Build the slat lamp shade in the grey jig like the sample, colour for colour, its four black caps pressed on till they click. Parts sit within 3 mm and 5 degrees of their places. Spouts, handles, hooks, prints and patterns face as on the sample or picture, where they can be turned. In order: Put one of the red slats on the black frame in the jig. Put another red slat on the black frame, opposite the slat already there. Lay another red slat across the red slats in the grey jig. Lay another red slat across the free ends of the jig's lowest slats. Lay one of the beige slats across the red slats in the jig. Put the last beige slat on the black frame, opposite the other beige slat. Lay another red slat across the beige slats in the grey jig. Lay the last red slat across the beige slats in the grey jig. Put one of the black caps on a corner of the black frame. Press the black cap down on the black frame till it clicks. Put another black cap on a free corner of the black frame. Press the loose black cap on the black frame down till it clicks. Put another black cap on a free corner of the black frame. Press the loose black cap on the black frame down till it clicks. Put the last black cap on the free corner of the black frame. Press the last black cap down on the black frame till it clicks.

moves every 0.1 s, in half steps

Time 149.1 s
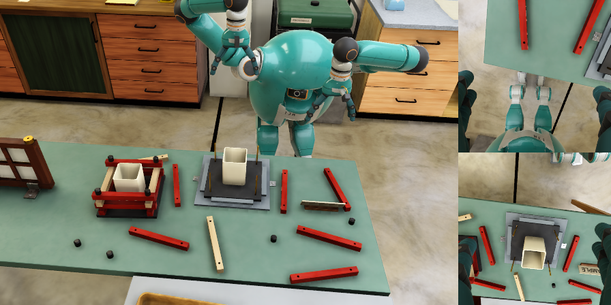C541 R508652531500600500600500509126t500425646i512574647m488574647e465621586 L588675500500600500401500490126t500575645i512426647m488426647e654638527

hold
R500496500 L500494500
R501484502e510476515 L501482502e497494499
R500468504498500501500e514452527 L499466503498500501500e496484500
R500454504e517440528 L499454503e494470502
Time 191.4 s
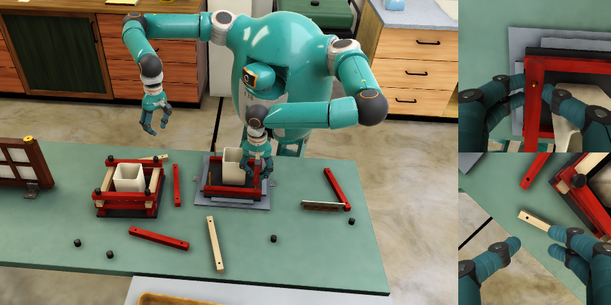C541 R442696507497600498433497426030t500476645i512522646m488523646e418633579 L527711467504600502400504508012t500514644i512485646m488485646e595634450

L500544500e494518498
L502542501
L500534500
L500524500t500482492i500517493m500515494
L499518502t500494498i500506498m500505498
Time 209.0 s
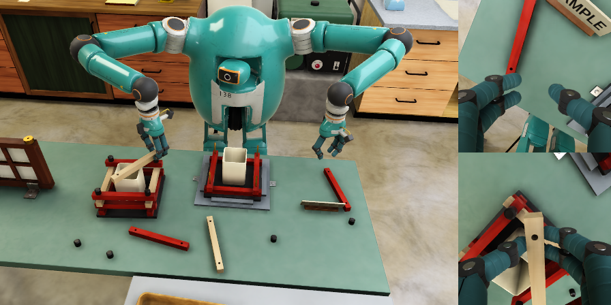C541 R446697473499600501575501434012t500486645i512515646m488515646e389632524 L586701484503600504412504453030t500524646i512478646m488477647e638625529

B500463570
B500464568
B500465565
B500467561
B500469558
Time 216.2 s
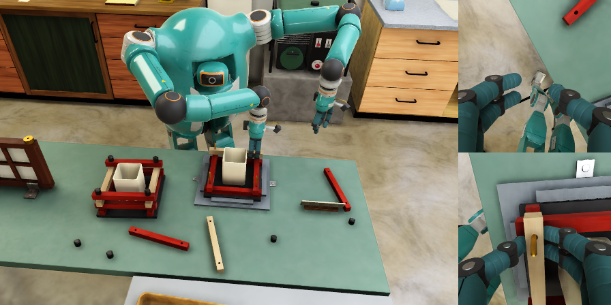C541 R528719503499600499491499400013t500485645i512515646m488515646e462650469 L587701519501600505441504420030t500524646i512478646m488477647e612625585

R500504500t500498500i500502500m500502500
Rt500497500i500503500m500503500
Rt500496500i500504500m500504500
Rt500493500i500506500m500506500
Rt500492501i500507501m500504501
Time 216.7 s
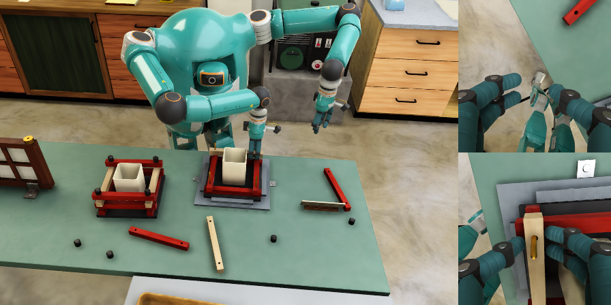C541 R528720503499600499491499400024t500479645i512520646m488521646e462650469 L587701519501600505441504420030t500524646i512478646m488477647e612625585

Rt500492501i500507501
R500498500t500497500i500506501 L500500500500498500500
R500488500t500500501i500505501 L502502498500496500500
R500470500t500501500 L502504494500490500500
R500450500t500501500i500499500 L502506492500482500500
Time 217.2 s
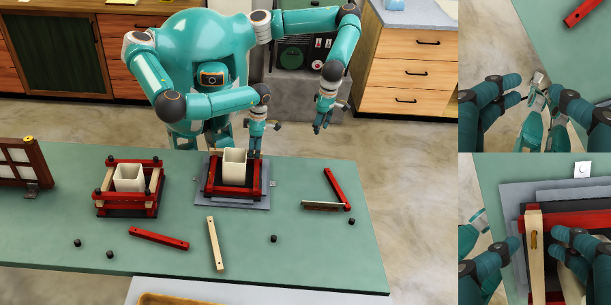C541 R528715503499600499491499400032t500475646i512526647m488523647e462648469 L588701519501600505445504416030t500524646i512478646m488477647e612625584

R500440500500498500500i500497500 L504508490500474500500
R498448498500494500500 L506510486500468500500
R496458492500486500500 L506512484498464500500
R490466480500476500500 L504512484498462500500
R482472468500470500500 L504510484500462498500
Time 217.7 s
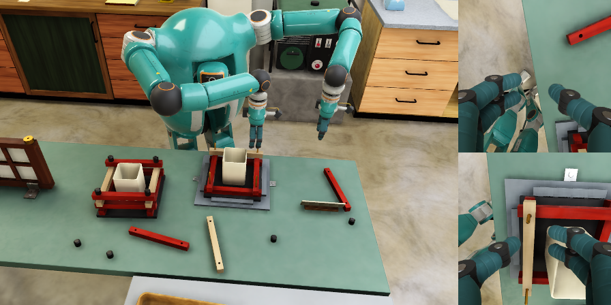C541 R526703500499600498505498400030t500476645i512523647m488523647e460641468 L589704515499600504475503403030t500524646i512478646m488477647e612627582

R474482456502466500500 L504512484500464498500
R472488446502464500500e454486484 L506512484500464500500
R470494440500462500500e452486484 L506512484498464500500
R468496436500462500500 L506512484498462500500
R464502436500464500500 L506512484500462500500
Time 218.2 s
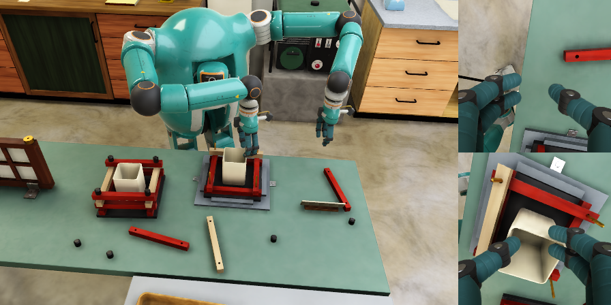C541 R518701484500600499538499407030t500476645i512523647m488523647e448638463 L591708510498600503510503401030t500524646i512478646m488477647e612629578

R464502432500464500500 L506510482500464498500
R464502432500462500500 L504510484500464498500
R464502434500462500500 L504512486498464500500e496500488
R464502432500462500500 L504512484498464500500
R464504432500462500500 L506512484500464498500
